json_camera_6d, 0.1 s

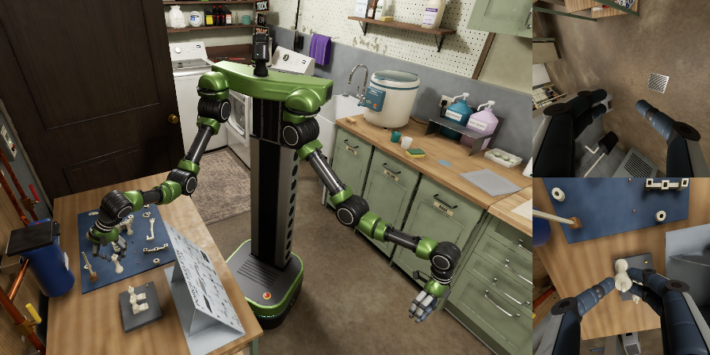R -555 289 1111, 0 82 57, 92 -22 32, 16, tips 0 -16 144, 12 17 145, -12 16 146. L 522 474 1042, -47 88 7, 72 34 61, 40, tips 0 29 146, 12 -28 147, -12 -28 147. Base. Camera 1069, 2 -83 -55
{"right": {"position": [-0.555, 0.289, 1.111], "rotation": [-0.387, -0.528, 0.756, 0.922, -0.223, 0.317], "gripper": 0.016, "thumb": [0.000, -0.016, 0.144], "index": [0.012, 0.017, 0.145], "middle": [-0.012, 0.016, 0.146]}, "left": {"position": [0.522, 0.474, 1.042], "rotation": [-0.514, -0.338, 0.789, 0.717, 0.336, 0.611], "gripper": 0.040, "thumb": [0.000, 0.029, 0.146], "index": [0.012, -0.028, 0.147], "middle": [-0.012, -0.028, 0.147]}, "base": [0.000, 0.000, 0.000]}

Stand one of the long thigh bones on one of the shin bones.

{"right": {"position": [-0.514, 0.318, 1.048], "rotation": [-0.596, -0.457, 0.661, 0.803, -0.343, 0.487], "gripper": 0.001, "thumb": [0.000, 0.003, 0.135], "index": [0.012, 0.001, 0.140], "middle": [-0.012, -0.001, 0.139]}, "left": {"position": [0.522, 0.474, 1.042], "rotation": [-0.514, -0.338, 0.789, 0.716, 0.337, 0.611], "gripper": 0.040, "thumb": [0.000, 0.028, 0.146], "index": [0.012, -0.028, 0.147], "middle": [-0.012, -0.027, 0.147]}, "base": [0.000, 0.000, 0.000]}
